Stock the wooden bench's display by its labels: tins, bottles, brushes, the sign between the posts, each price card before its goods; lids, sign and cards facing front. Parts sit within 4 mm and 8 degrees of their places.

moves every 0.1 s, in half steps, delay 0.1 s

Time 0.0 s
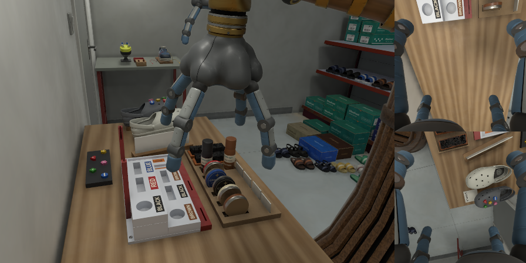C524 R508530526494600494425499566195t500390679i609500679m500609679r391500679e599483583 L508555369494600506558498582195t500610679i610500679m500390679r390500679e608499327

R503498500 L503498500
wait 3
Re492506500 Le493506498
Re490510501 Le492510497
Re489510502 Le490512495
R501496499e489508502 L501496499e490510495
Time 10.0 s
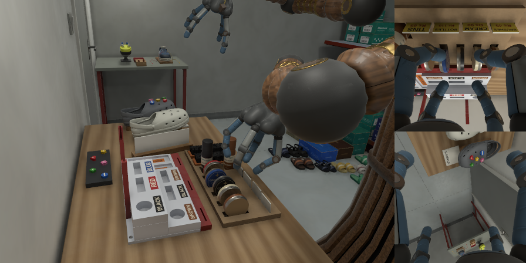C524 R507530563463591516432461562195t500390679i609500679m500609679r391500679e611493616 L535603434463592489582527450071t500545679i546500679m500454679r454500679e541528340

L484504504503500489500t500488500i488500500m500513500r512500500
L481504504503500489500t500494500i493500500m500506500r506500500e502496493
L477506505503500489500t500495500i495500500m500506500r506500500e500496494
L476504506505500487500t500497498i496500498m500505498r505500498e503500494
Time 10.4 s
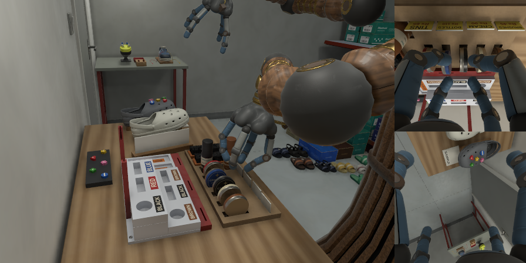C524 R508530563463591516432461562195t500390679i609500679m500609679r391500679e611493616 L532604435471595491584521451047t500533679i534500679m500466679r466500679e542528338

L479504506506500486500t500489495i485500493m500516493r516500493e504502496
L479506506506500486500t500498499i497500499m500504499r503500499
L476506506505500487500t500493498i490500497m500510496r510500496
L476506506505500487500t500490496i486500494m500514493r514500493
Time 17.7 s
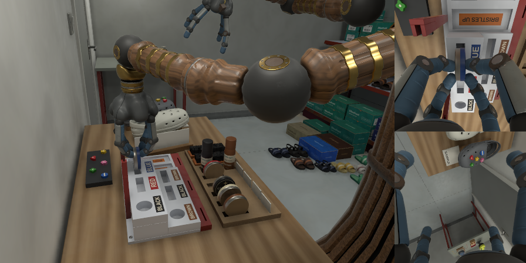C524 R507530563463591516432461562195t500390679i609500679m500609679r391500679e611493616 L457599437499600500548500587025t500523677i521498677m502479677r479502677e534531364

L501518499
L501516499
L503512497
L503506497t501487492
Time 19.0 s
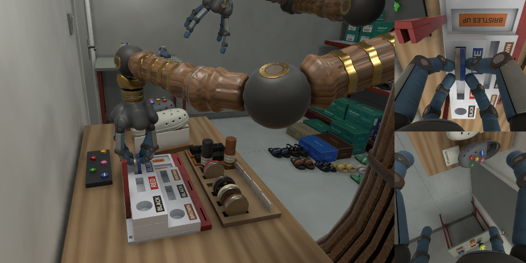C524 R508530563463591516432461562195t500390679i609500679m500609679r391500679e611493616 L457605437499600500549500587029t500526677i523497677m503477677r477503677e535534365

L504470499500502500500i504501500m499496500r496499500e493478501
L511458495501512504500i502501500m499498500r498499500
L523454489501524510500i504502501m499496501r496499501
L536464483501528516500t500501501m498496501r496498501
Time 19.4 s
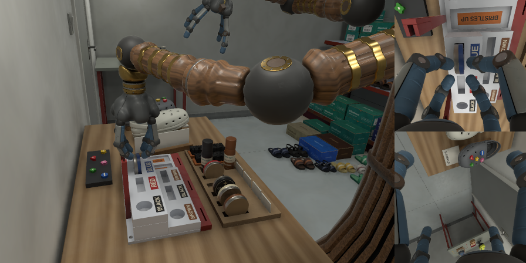C524 R507530563463591516432461562195t500390679i609500679m500609679r391500679e611493616 L459598437497600500554501584036t500529677i527498677m502473677r473502677e534531362

L546476479502528520500t500502501i504502501
L552486479504526521500t500502501i503501501m499497501r498499501
L550492480502526523500r499499501e533514430
L550500480501526524500
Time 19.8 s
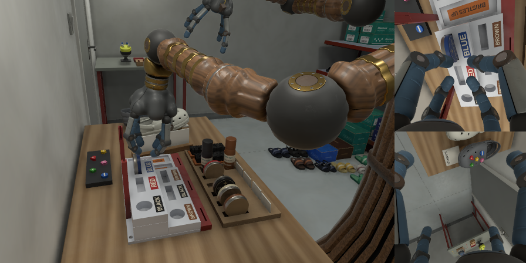C524 R508529563463591516432461562195t500390679i609500679m500609679r391500679e611493616 L468593433481598504570511571042t500531678i531500678m500469678r469500678e540533346

L552502479499526523500r499500500
L554502479498526521500
L557504476497528520500e540510443
L560508474492530515500e536500447
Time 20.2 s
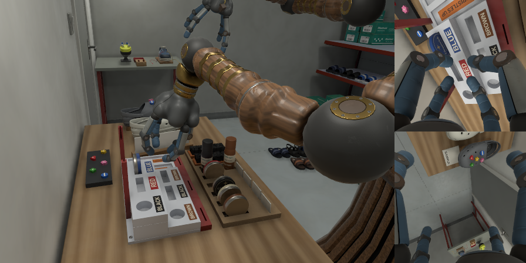C524 R508530563463591516432462562195t500390679i609500679m500609679r391500679e611493616 L478594429465593508579525555043t500531678i531500678m500469679r469500679e549537331

L562508472490532510500e531492452
L563510474487532504500e525488460
L563512474486532502500e522484463
L563512474486534502500e522484465
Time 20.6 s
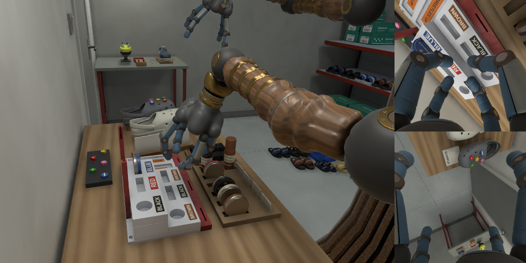C524 R508530563463591516432461562195t500390679i609500679m500609679r391500679e611493616 L492596423460591510588535532043t500531678i531500678m500469679r468500679e557536320

L563512474484532501500e520478465
L560512474484530498500e512472472
L557512476485530492500e505468479
L553510478484530485500
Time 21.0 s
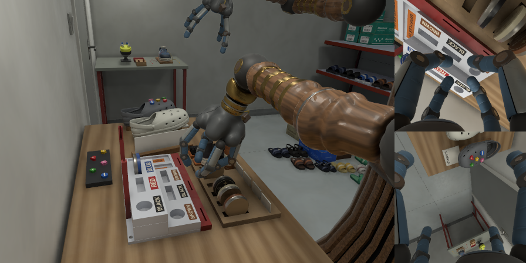C524 R508530563463591516432461562195t500390679i609500679m500609679r391500679e611493616 L505599418462592509592538505043t500531678i531500678m500469679r468500679e562531312

L550510478482528481500
L549510479482526481500
L549512482484526482500
L549514482484528482500e486470502
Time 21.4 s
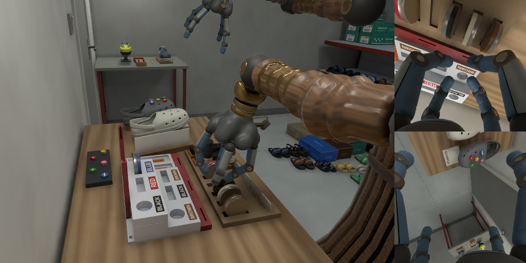C524 R507530563463591516432461562195t500390679i609500679m500609679r391500679e611493616 L517602413475597503595526480043t500531678i531500678m500469679r468500679e561524310

L549514479486528483500e487470507
L546516479488526487500
L542518483490524490500
L530516488495518494500
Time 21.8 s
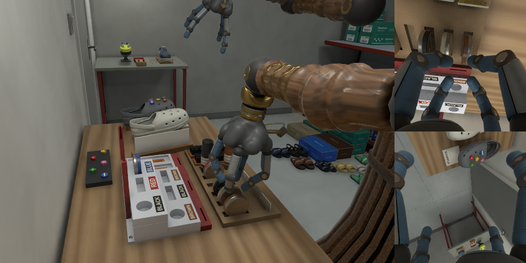C524 R507530563463591516432461562195t500390679i609500679m500609679r391500679e611493616 L527606409485599498590513459043t500531678i531500678m500469679r468500679e559519310

L517512492497512497500
hold
hold
hold
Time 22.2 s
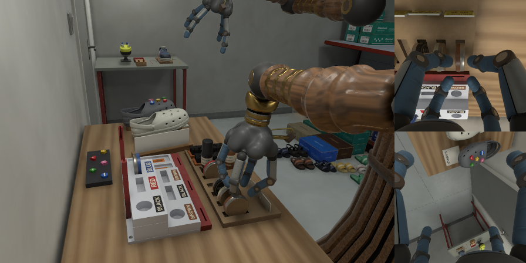C524 R508530563463591516432461562195t500390679i609500679m500609679r391500679e611493616 L530608408487599497587510452043t500531678i531500678m500469679r468500679e560518309

L500508497499500501500
L500518497
L501522499
L501522499
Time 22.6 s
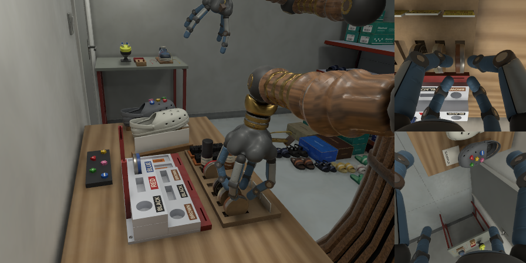C524 R508530563463591516432461562195t500390679i609500679m500609679r391500679e611493616 L530611408487599496587510452043t500531678i531500678m500469679r468500679e559519310

L501522499
L501520499t500498500i498500500m500502500r502500500
L501514499t500493500i496500500m500505500r508500500
L501506499t500496500r509500500
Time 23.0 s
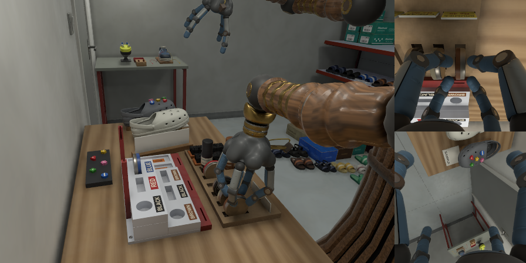C524 R507530563463591516432461562195t500390679i609500679m500609679r391500679e611493616 L530615408487599496587510452041t500530678i530500678m500469679r469500679e560522311

Lt500496500i496500500m500505500r505500500
L503500497t500496500i496500500m500505500r504500500
Li496500500m499500500r500499500
Lt500499499i497500499m499504498r505500498
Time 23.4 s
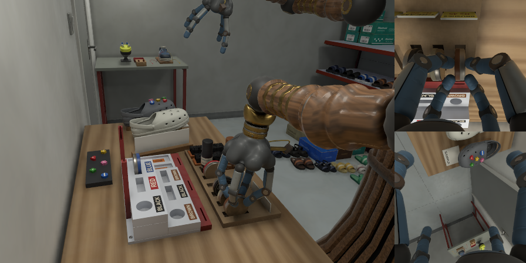C524 R508530563463591516432461562195t500390679i609500679m500609679r391500679e611493616 L530616408487599496587510452031t500525679i527499679m501474679r475500679e560523311

Lt500494496i489501494m499513493r513499493
Lt500489493i481501489m500521488r521500488
Lt500487493i480501489m499521489r521499488
Li483503491m497518491r518496490
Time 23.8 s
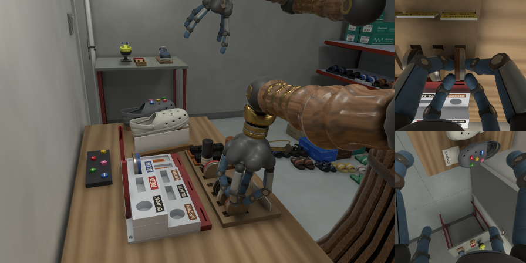C524 R507530563463591516432461562195t500390679i609500679m500609679r391500679e611493616 L530616408487599496587510452025t500523677i522497676m503479676r480503677e560523311

L501496499i485505492m495515492
L501484499i485506492r516493491e494486500
L501468499501502501500i485507492m494515492e494476500
L500452500503514503500i485508492
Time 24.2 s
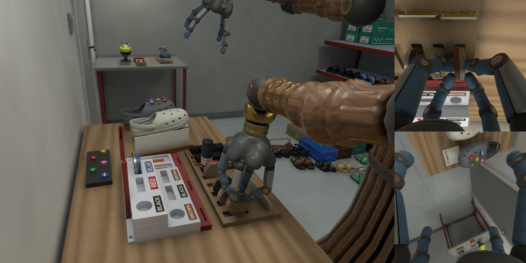C524 R507530563463591516432461562195t500390679i609500679m500609679r391500679e611493616 L530614408486599496587510451024t500522677i522497676m503479676r480504676e560522311

L499442501501526504500
L494442503503532509500i485509492m493515492r516492492
L489444505505534514500
L483450511504534519500e508462485
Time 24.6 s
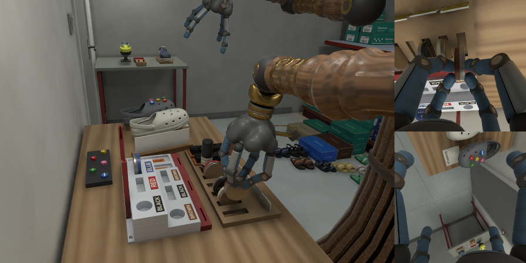C524 R508530563463591516432461562195t500390679i609500679m500609679r391500679e611493616 L528602409481598501575515436024t500522677i522497676m503479677r480504677e560513308

L474456516504532521500t500488494i485510492m492515492r516491491e500464497
L468464522501530521500e493470504
L462472524498530521500i485511492r516490491e485474514
L455480528494532517500
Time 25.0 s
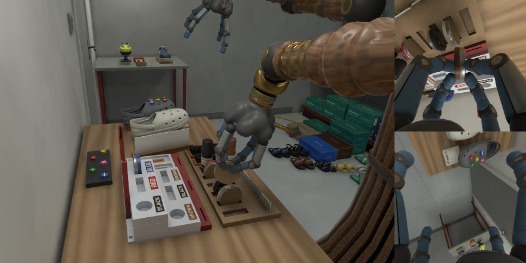C524 R508529563463591516432461562195t500390679i609500679m500609679r391500679e611493616 L521592413467594508554526420024t500522677i522497676m503479677r480503677e560505306

L451488532491534514500t500488493i485512491m491515491r516489490
L448496535490534510500
L448502535487534507500
L447504534486534505500i485514492m490515492r516489491e459470552
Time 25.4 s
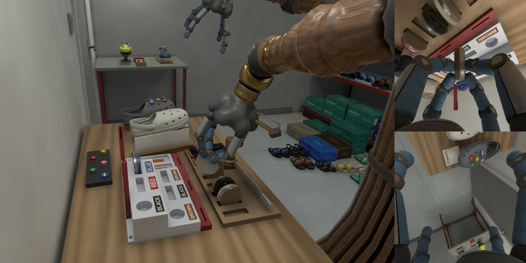C524 R507530563463591516432461562195t500390679i609500679m500609679r391500679e611493616 L510591421462592511529523407024t500522677i522497676m503479677r480503677e554499313

L447508534486534505500e462472550
L448510535487534501500
L449510534487534495500i485514491m489515491r516488490
L451512530488532490500
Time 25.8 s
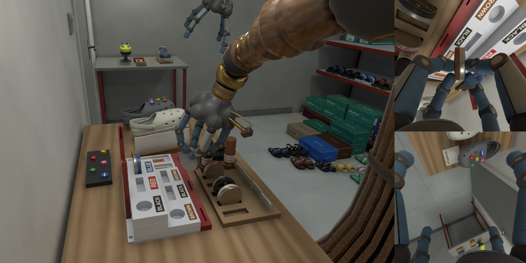C524 R507530563463591516432461562195t500390679i609500679m500609679r391500679e611493616 L497593429463592510503512401024t500522677i522498677m503479677r480503677e545493324

L454512527491532484500
L455512528492532480500t501488493m488515491r516487490
L457512527495530480500
L458516526496530481500
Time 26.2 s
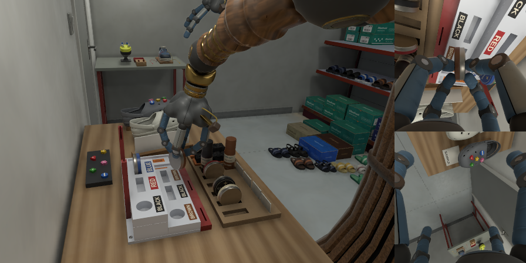C524 R507530563463591516432461562195t500390679i609500679m500609679r391500679e611493616 L487596436479597510479506402024t500522677i522498676m503479677r480503677e539491336

L458520523498532483500e477528552
L464528520500532486500t501488493m487515491r516486490
L471530516502528490500
L485528511502520496500
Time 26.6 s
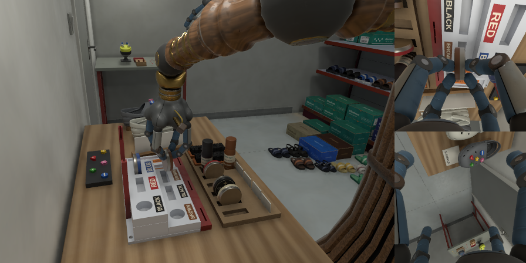C524 R507530563463591516432461562195t500390679i609500679m500609679r391500679e611493616 L479602441495599512458509410024t500522677i522498676m503479677r480502677e534497346

L496522501501510501500
L503512497t501488493m486516491
L503502497
hold
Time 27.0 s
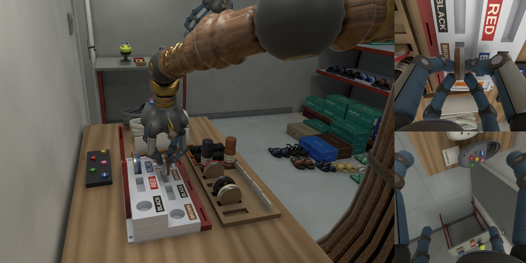C524 R508530563463591516432461562195t500390679i609500679m500609679r391500679e611493616 L477606442496599513452510413024t500522677i522498676m503479677r480502677e533503349

hold
L500504506499502501500
L500512508
L501516507
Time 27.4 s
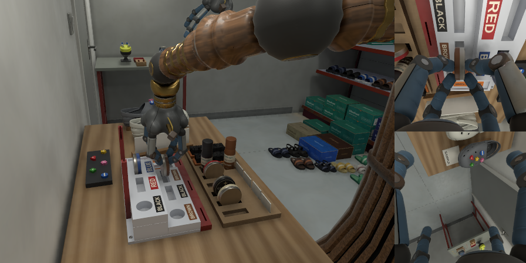C524 R508530563463591516432461562195t500390679i609500679m500609679r391500679e611493616 L477607443496599513451509413024t500522677i522498676m503479677r480502677e533503349

L500518500e498512510
L502520496e497512511
L503520497e500514506
L504516499e500514506
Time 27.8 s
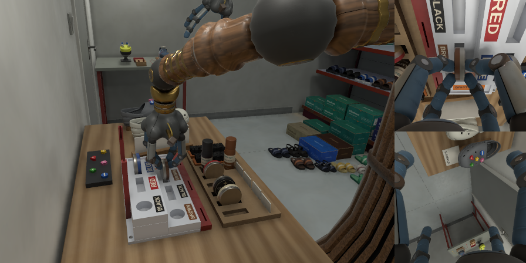C524 R508530563463591516432461562195t500390679i609500679m500609679r391500679e611493616 L477612444496599513451509413024t500522677i522498676m503479677r480502677e532505351

L501510499e500510506
L501504499
hold
L501498499
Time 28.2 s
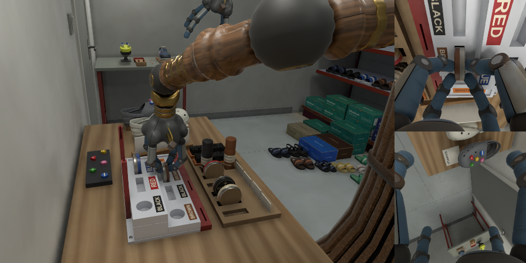C524 R508530563463591516432461562195t500390679i609500679m500609679r391500679e611493616 L477614444496599513451509413024t500522677i522498676m503479677r480502677e532507352

hold
Lt501491495i488505494m495512494r513495493
L503500497t500497498i496504498m496504498r504496498
L503502497t500501500i501500500m500499500r499500500
L504502499t500501500i501501500m500499500r499499500
Lt500502500i502501500m499498500r498499500
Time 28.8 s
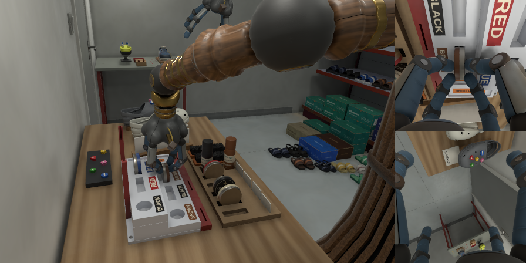C524 R508530563463591516432461562195t500390679i609500679m500609679r391500679e611493616 L477615444496599513451509413026t500523677i523496677m504477677r480503677e532507352

Lt500502500i502502500m498498500r497499500
L501498499t500504500i503502500m498496500r495499500
L501484499t500504500i503502500
L501468499501502501500m499497500r495499501
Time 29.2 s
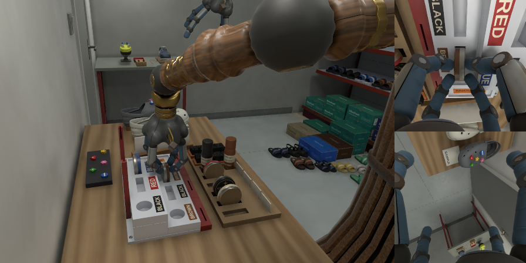C524 R508530563463591516432461562195t500390679i609500679m500609679r391500679e611493616 L477615444496599513451509413032t500526677i526497677m503474677r477503676e532507352

L506460497500514503500r496499501
L511460495497526506500t500502501i502501501m499497501r496499501e499472499
L519462494497532511500i503501501m498497501r496499501e502464490
L526468490497532517500t500502502i503501502
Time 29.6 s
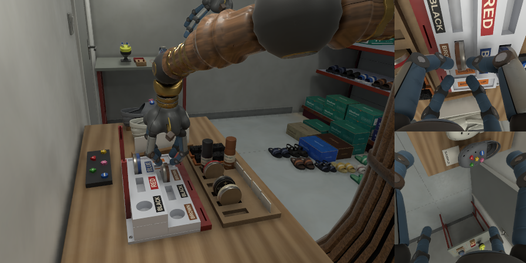C524 R507529563463591516432461562195t500390679i609500679m500609679r391500679e611493616 L478606444494599512439506421038t500529677i528499677m502471677r472502677e533502350

L533476488497532520500t500502501m499498501r498499501
L536482488496532523500i502501501
L539488486495530521500r499499501
L541490486494530520500
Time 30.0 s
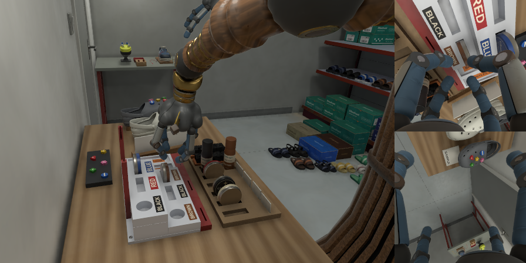C524 R508530563463591516432461562195t500390679i609500679m500609679r391500679e611493616 L485602442481597513422493438042t500531678i531500679m501469678r469501678e535495343

L541494486492532515500e508478485
L544498486493534510500e506476492
L543500484490536507500
L544502483490536504500
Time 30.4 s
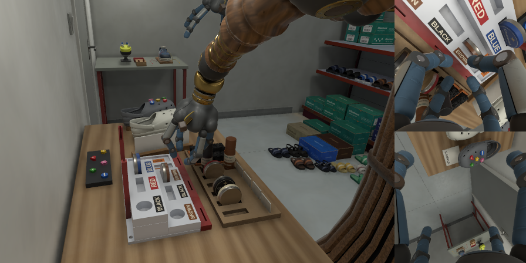C524 R508530563463591516432461562195t500390679i609500679m500609679r391500679e611493616 L494601439474596513410480460042t500531678i531500679m501469679r469500679e537489339

L543502484491536503500
L546506485490534501500
L543504484490534498500
L539504486490534493500e500476508
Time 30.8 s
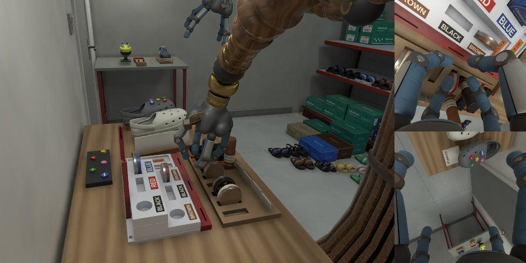C524 R508530563463591516432461562195t500390679i609500679m500609679r391500679e611493616 L503602436475596512404476488042t500531678i531500679m501469679r469500679e539485337

L537506487491534487500
L534504490491532481500
L533506488491530478500
L530506488492528477500
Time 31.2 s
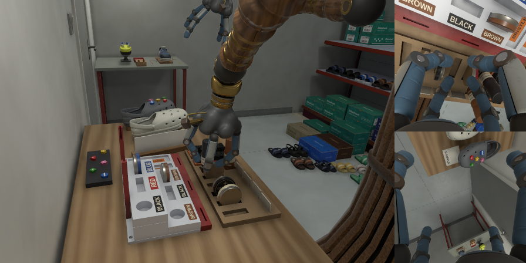C524 R508530563463591516432461562195t500390679i609500679m500609679r391500679e611493616 L511603433488599510402487514042t500531678i531500679m501469679r469500679e539480338

L530508488494528476500
L530508488495530477500
L530512488496530481500
L527512491499526487500e494520508
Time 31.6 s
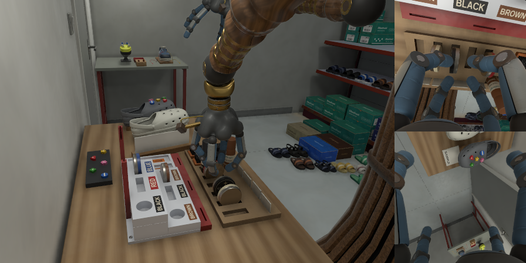C524 R507530563463591516432461562195t500390679i609500679m500609679r391500679e611493616 L518605431507600506407504536042t500531678i531500679m501469679r469500679e538482339

L519512494500520492500e494516508
L510510496499512496500
L506506497499506499500
L503500497500502500500
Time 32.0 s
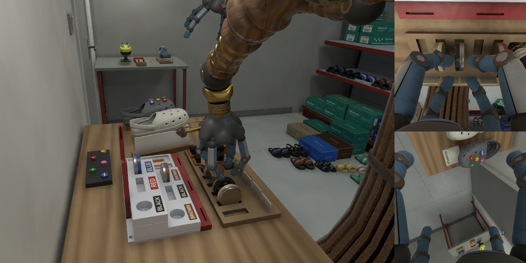C524 R508530563463591516432461562195t500390679i609500679m500609679r391500679e611493616 L522608430513599504413510548042t500531678i531500679m501469679r469500679e537485340

hold
hold
L503508497
L503516497
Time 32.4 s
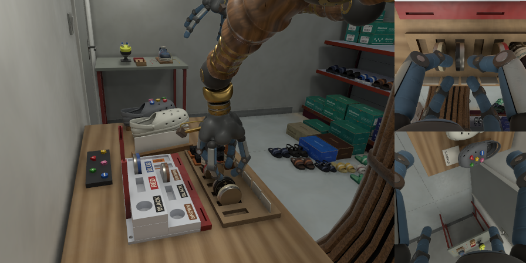C524 R508530563463591516432461562195t500390679i609500679m500609679r391500679e611493616 L522608430513599504413510549042t500531678i531500679m501469679r469500679e537485340

L503522497
L501522499
L501522499
L501518499501498501500t500498500i497500500m499502500r503500500e497512506
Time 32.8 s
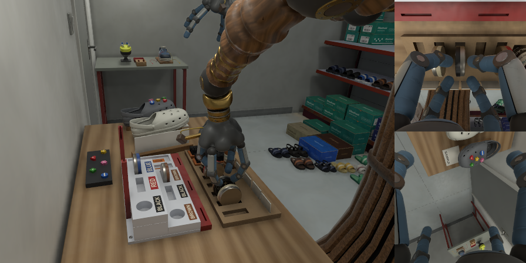C524 R507530563463591516432461562195t500390679i609500679m500609679r391500679e611493616 L522613430513599504413510549042t500531678i531500679m501469679r469500679e536489340

L501512499t500493500i495500500m499504500r505500500e497506506
L501506499t500496500i495500500r505500500
Lt500496500i495500500m500505500r505500500
Lt500496500i495500500m500505500r505500500
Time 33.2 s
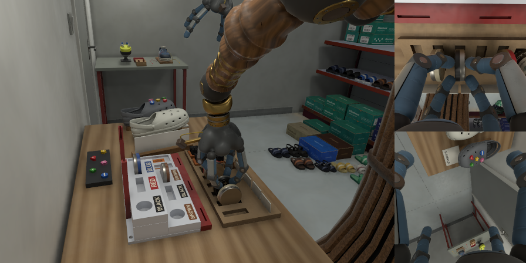C524 R508530563463591516432461562195t500390679i609500679m500609679r391500679e611493616 L522616429513599504413509548034t500526678i527500679m500472679r473500679e536490341

Li499500500m500505500
Lt500498499i494500497m500505498r506500497
L503500497t500493495i486501492m500513492r514499492
Lt500488492i478501488m499520488r521499488
Lt500487493
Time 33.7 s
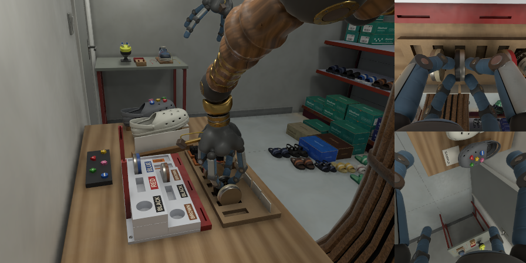C524 R507530563463591516432461562195t500390679i609500679m500609679r391500679e611493616 L522616429513599504413509548029t500525678i524499678m501476678r477501678e536490341

Li482504490m496516491r518497490
L501496499i485508491r515494491
L501482499t500489494i485509492m494514492r515493491
L503468497500498500500
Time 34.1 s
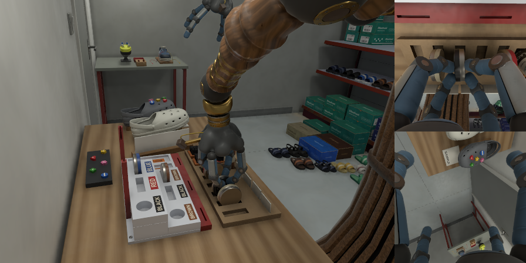C524 R507530563463591516432461562195t500390679i609500679m500609679r391500679e611493616 L522616429513599505413509548023t500522677i520496676m503479676r480504677e536490341

L501464499500488506500
L499464496501474510500i485511491m493514492r515492491e507466496
L496466496502468514500
L492470494502468520500i485512492m492514493r515491492
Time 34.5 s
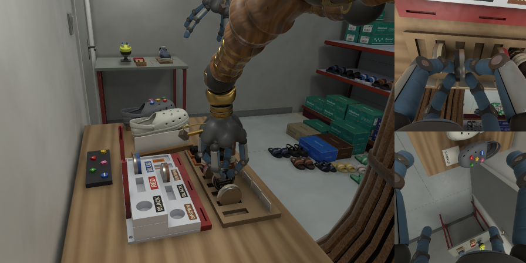C524 R508530563463591516432461562195t500390679i609500679m500609679r391500679e611493616 L521609429508599506408506539023t500522677i520496676m503479676r480504676e538484339

L489474494504470521500
L486480494505472523500i485513492m491514493r515490492
L480482494506470521500i485514491m491514492r515490491
L478486494508468520500
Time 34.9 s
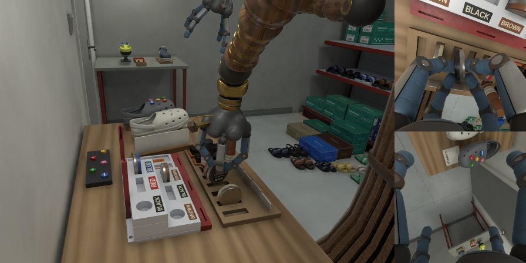C524 R508530563463591516432461562195t500390679i609500679m500609679r391500679e611493616 L518603429491599508402490516023t500522677i521496677m503479676r480503677e540478336

L473490489508468517500i485515491m490514492r516489491
L471492489509466513500
L466492490510464507500
L465494489510464502500t501488494m489514492r516487491e503518489
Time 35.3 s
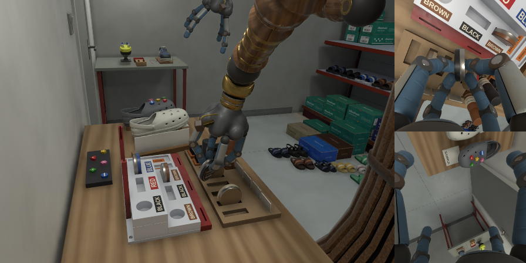C524 R507530563463591516432461562195t500390679i609500679m500609679r391500679e611493616 L511601427476597510403477490023t500523677i521497677m503479676r480503677e542480331

L464498490510464499500e502518490
L465500492511464498500e502524493
L465502489510464496500t501488493m487514491
L465500489510466493500
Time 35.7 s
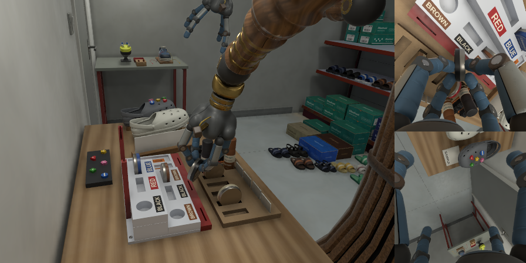C524 R508530563463591516432461562195t500390679i609500679m500609679r391500679e611493616 L502600425474596511410480462023t500523677i521497677m503479676r480503677e543484328

L465500492510468488500t501488493r516486490
L466502490509468483500
L468502492506468480500
L468502492506470480500t501488493m486515491
